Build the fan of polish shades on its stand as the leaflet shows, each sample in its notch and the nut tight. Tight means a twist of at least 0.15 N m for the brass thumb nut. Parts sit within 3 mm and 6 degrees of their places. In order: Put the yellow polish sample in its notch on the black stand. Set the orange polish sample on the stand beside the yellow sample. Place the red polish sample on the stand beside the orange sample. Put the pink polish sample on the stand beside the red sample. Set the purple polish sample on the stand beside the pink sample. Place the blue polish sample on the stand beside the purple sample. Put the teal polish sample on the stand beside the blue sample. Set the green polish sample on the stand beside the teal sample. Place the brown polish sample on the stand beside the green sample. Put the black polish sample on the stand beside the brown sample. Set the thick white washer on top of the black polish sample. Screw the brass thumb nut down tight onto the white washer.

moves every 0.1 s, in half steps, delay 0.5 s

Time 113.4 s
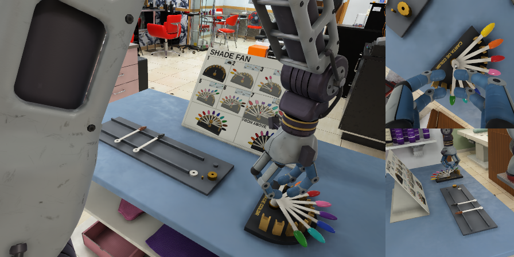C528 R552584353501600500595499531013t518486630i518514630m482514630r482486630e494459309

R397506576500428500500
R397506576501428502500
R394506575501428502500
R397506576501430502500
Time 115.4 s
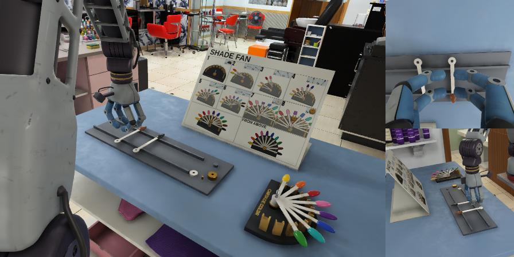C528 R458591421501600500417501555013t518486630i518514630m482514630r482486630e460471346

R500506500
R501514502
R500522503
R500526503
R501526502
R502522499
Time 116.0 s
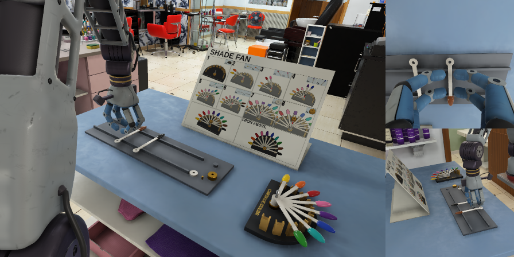C528 R457593421500600500417500555013t518486630i518514630m482514630r482486630e460471347

R500516500
R500510500
R500506500
hold
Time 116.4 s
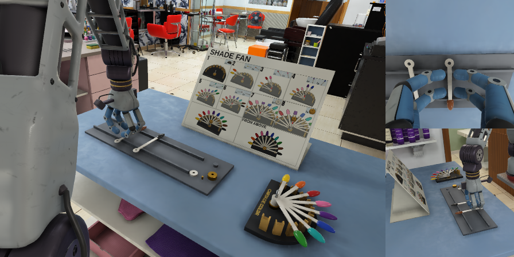C528 R457597421500600500417500555013t518486630i518514630m482514630r482486630e460474349

R500502500
hold
hold
Rt500504500i500497500m500497500r500503500
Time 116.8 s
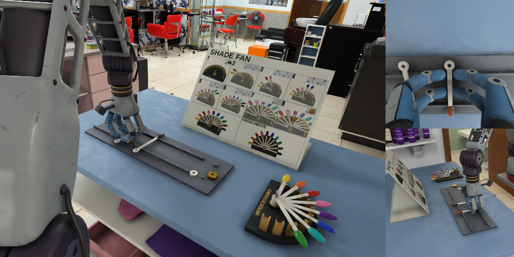C528 R457600421500600500417500555013t518486630i518514630m482514630r482486630e460474351

Rt500505500i500496500m500495500r500505500
hold
Rt500503500i500496500m500495500r500505500
Rt500500501i500496501m500499500r500500501
Rt500501499i500495498m500495497r500505497
hold
Rt500502498i500497497
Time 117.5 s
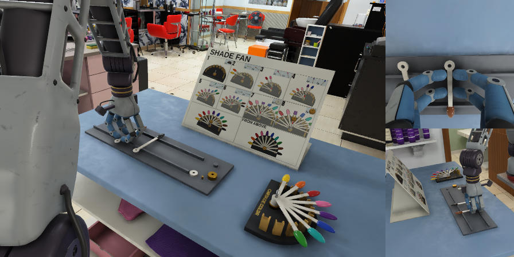C528 R457600421500600500417500555006t518490630i518512630m482511631r482489630e460475351

Ri500496497r500505497
Rt500503498m500494497r500506497
Ri500495497r500507497
R500500500t500504498i500494496m500493496r500508496
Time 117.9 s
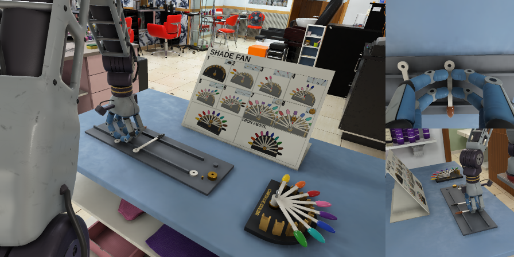C528 R457600422500600500417500555004t518490630i518510631m482510630r482490631e460474351

R500496500t500505497i500493495m500492495r500509495
R500490500i500492495m500491495
R500482500i500491495m500490495r500510494
R500468500t500506496i500490494m500489494r500511493
R502450499501502502500r500512493
R518444487500514500500t500507495i500489493m500488493r500513492
R544448469500536500500
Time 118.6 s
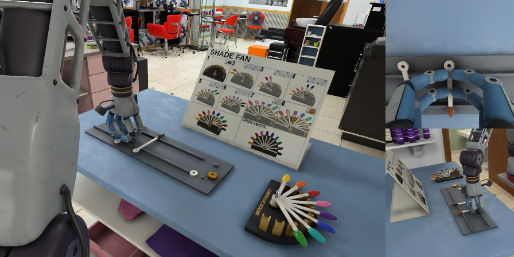C528 R457600421500600500417500555004t518490630i518510630m482510630r482490630e460474350

R570464447500556500500t500508495i500487492m500486492r500514491
R590480433500572500500
R600494427500580500500t500509494i500486490m500485491r500516490
R604498421500584500500
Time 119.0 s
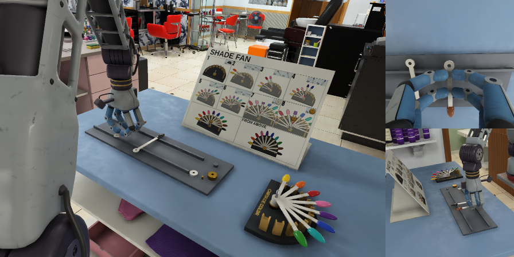C528 R458592421500600500417500556004t518490630i518510630m482510630r482490630e461470345

R604498421499584498500t500510493i500484489m500484489r500517488
R604498421497584500500
R605496423497584500500t500511493i500483488m500482489r500518488
R605496423499584498500t500511492i500482487m500481488r500519487
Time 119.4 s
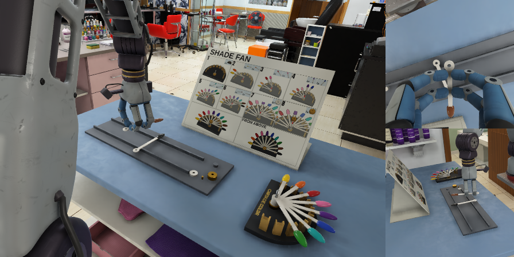C528 R474586410500600501449499586003t518490630i518510630m482510630r482490630e468464333

R605498423499584498500
R604498421499584498500t500512491i500481486m500480486r500521485
R605498423499584498500
R605496423499582498500
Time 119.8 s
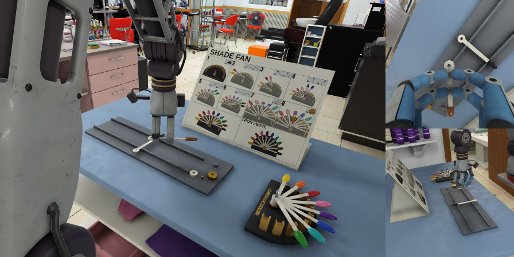C528 R495585393499600500507500600003t518490630i518510630m482510630r482490630e476460323

R605496423499582498500
R603496424499584498500
R599498428499580498500
R593498433499572498500
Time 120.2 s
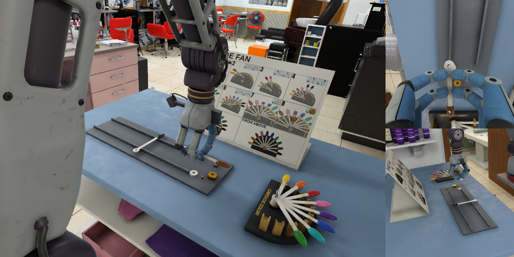C528 R517584377499600500564500577003t518490630i518510630m482510630r482490630e483458315

R579502442499560498500
R564508455499550498500
R544514469499536498500
R524518482499520498500
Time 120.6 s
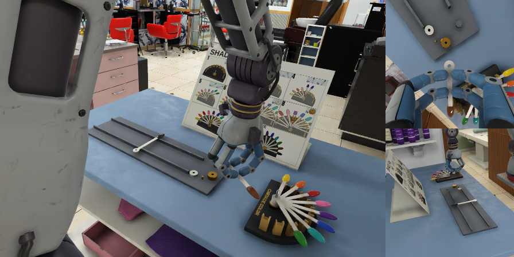C528 R539584361499600501596501527003t518490630i518510630m482510630r482490630e490458310

R512516493499508498500
R504510499
hold
hold
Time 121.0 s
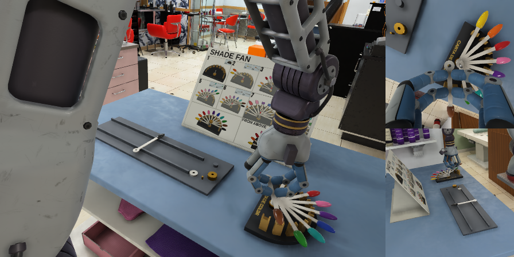C528 R554585349499600501599501485003t518490630i518510630m482510630r482490630e497460308

hold
R500502500
R500504500
R498506501
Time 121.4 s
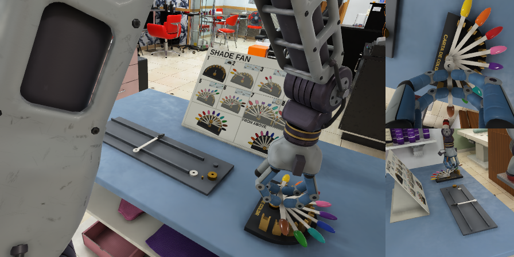C528 R556587348500600500598500479003t518490630i518510630m482510630r482490630e498460309

R498506501
R500506500
R500506500
R500506500
R500506500
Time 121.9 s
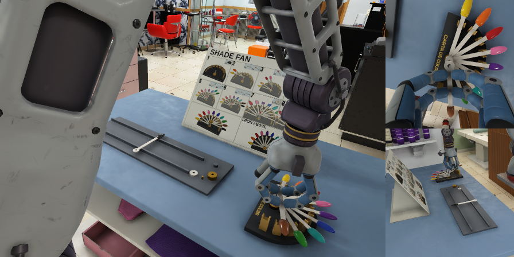C528 R556588348500600500598500479003t518490630i518510630m482510630r482490630e499461309

R500508500
R500510500t500512492i500480485
R500512500
R500510500
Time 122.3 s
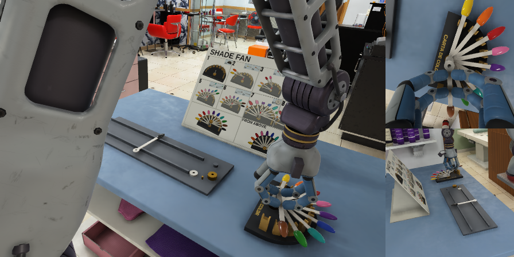C528 R556589348500600500598500479003t518490630i518510630m482510630r482490630e499461309

R500510500
R500510500
R500510500
R501508502
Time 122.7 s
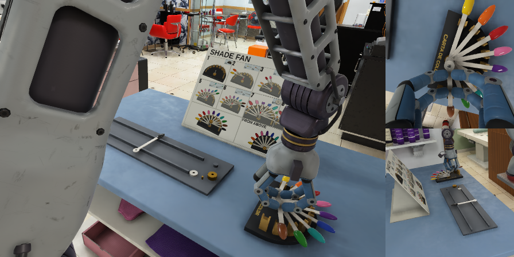C528 R556591348500600500598500479003t518490630i518510630m482510630r482490630e500462310

hold
hold
R500500500
hold
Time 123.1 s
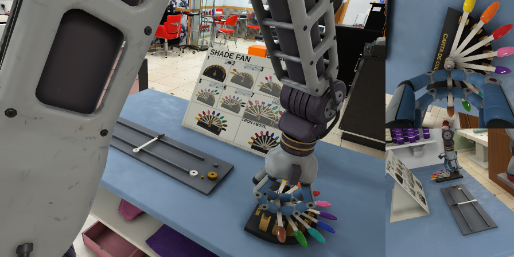C528 R556593348500600500598500479003t518490630i518510630m482510630r482490630e502462311

hold
Rt500506496i500489493m500489494r500511493
Rt500499500i500499500m500499500r500501500
Ri500501500m500501500r500499500
Rt500499500
Rt500498500i500502500m500502500r500498500
Rt500496500i500504500m500504500r500496500
hold
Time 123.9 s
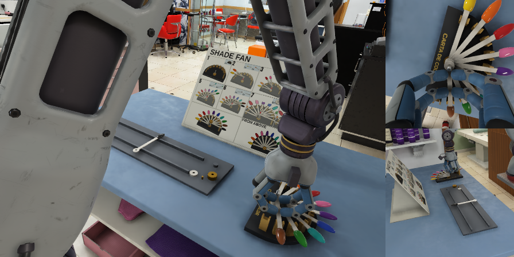C528 R556594348500600500598500479004t518490630i518510630m482510630r482490630e502462311

Rt500498501
Rt500499501
hold
R500496500
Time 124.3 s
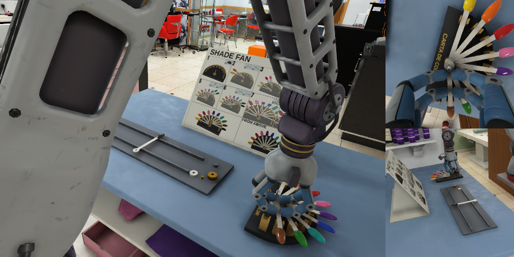C528 R556594348500600500598500479008t518488630i518512630m482512630r482488630e502462311

R500490500
R500480500
R500470500
R494462505500494500500
R482458513500482500500
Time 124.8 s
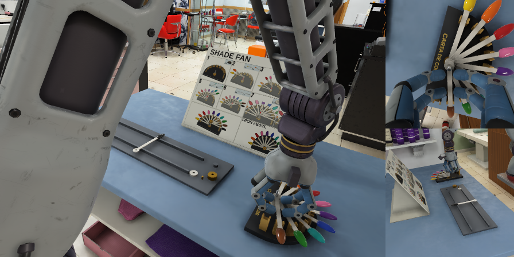C528 R556594348500600500598500479013t518485631i518514630m482514630r482486630e502462311

R462466529500462500500
R437482547500440500500
R416498565498420501500
R402504573500408500500
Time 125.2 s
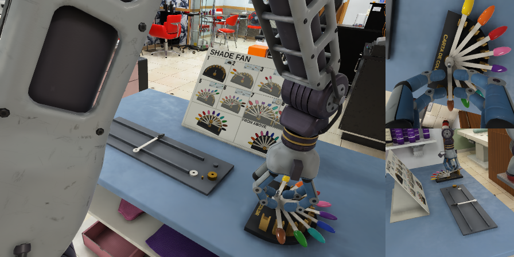C528 R556588348500600500598500481013t518485631i518514630m482514630r482486630e498461309

R398508577500402500500
R395506577501398502500
R398508580501398502500
R396506579501398502500
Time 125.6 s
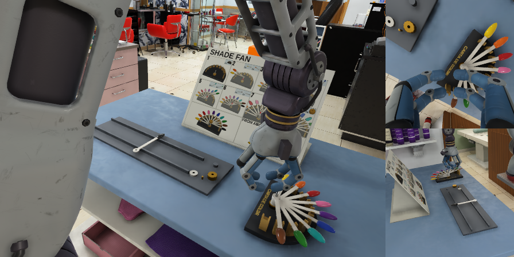C528 R544583358500600500598500521013t518485631i518514630m482514630r482486630e491458310

R396508581501400502500
R395508580501400502500
R396508581500398503500
R395506580501398502500
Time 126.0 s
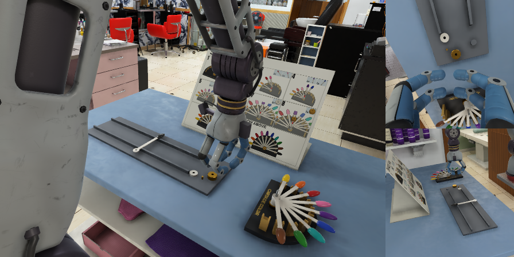C528 R522585374501600500559500580013t518485631i518514630m482514630r482486630e483458315

R401508578501402502500
R405508571501410502500
R419510562501422502500
R433512551501436502500
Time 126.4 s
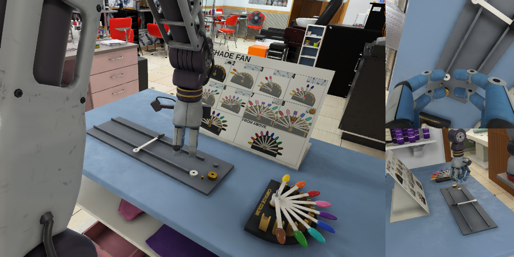C528 R500586390501600500490500600013t518485631i518514630m482514630r482486630e477460324

R454518538501454502500
R474524522500474500500
R489520509500488500500
hold
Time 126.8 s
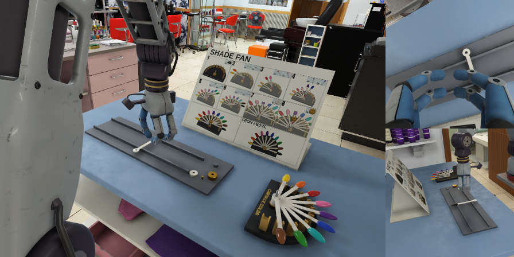C528 R481588405500600500432500573013t518485631i518514630m482514630r482486630e470464334

R500502500
hold
hold
R500510497
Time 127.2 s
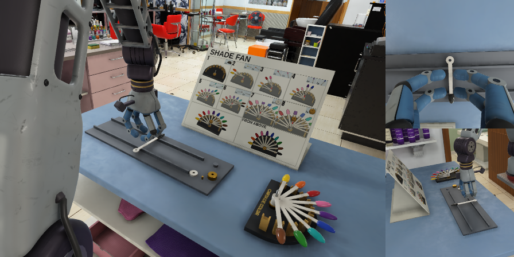C528 R474592411500600500417500555013t518485631i518514630m482514630r482486630e468467339

R500520497
R502526499500502500500
R500526500
R500524500
R500518500
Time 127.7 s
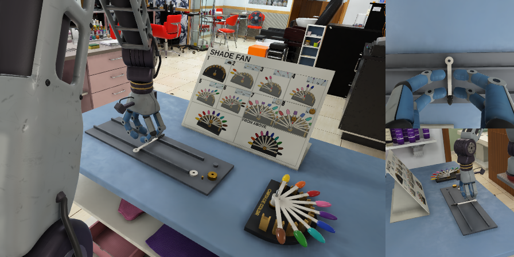C528 R474593410500600500416500555013t518485631i518514630m482514630r482486630e468467340

R500514500
R500510500
hold
Ri500500501
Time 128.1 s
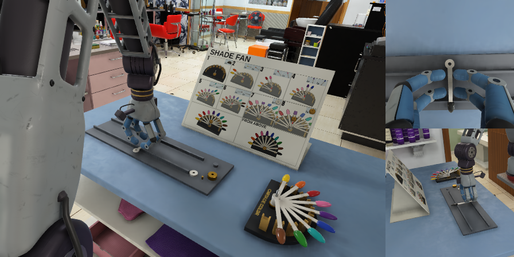C528 R474598410500600500417500556013t518485631i518514630m482514630r482486630e468469343

hold
Ri500501501
Rt500501501i500499501m500498500r500502500
Rt500505500i500496500m500495500r500505500
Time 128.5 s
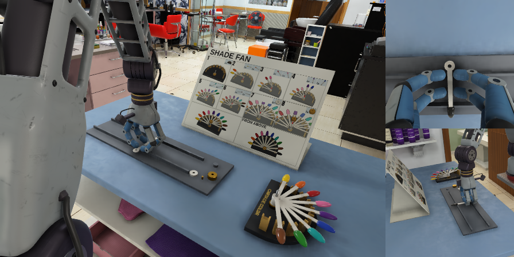C528 R474600410500600500417500556012t518486630i518514630m482514630r482486630e468470344

hold
Ri500495500m500495500r500505500
Rt500503501i500496501m500498500r500502500
Rt500501499i500497498m500496497r500504497
Ri500496497m500495496r500506496
Rt500501498m500495497r500505497
hold
Rt500503498i500495497m500494497r500506497
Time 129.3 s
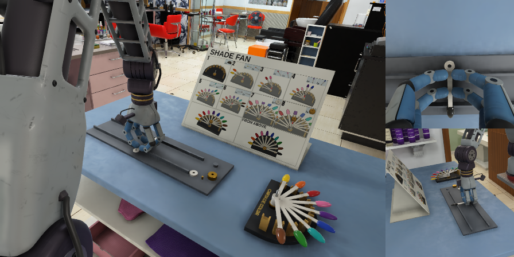C528 R474600410500600500417500556004t518490630i518510630m482510631r482490631e468470344

Rm500493497r500507497
Rt500504498i500494497r500508496
R500498500i500493496m500492496
R500492500t500505497i500492495m500491495r500509495
R500484500i500491495m500490495r500510495
R500476500t500506496m500489494r500511493
R502462499i500490494r500512493
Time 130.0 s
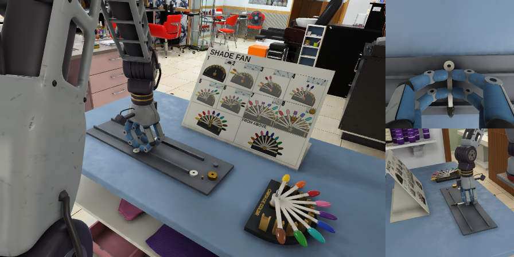C528 R474600410500600500417500556004t518490630i518510630m482510630r482490630e468470344

R506448495500506500500t500507496i500489494m500488493
R526444481500530500500t500507495i500488493m500487492r500513492
R549454465500556500500t500508495i500487492m500486492r500514491
R569472448498576501500
